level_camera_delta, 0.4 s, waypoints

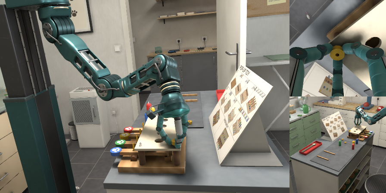R 63 355 686, 1 100 1, -17 0 99, 20, tips 0 -19 152, 16 9 152, -15 9 152. Base. Camera 466, -3 28 96, 100 10 0

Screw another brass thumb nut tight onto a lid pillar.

R500499500500606501485t500509496i490494495m512493494 B500500500
